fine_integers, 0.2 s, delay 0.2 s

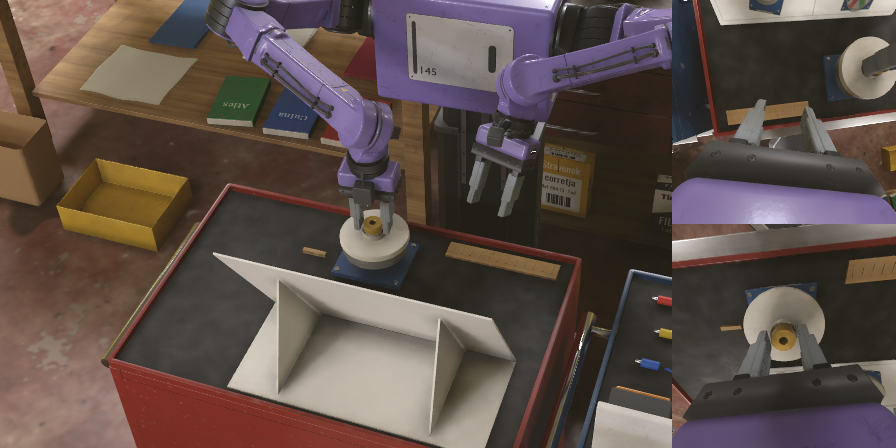R 480 -52 96, 1 1 -100, -7 100 0, 40. L 418 135 133, 45 -15 -88, -31 -95 0, 50. Base. Camera 1761 471 1403, -66 -31 -69, -35 93 -8
47979,-5192,9607,-1082,31325,81,3974,41835,13475,13305,29400,-4608,7313,4997,0,0,0

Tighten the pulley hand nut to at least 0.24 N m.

47975,-5190,9609,-1355,31303,-54,0,41828,13460,13308,29401,-4609,7313,4997,9,-2,0
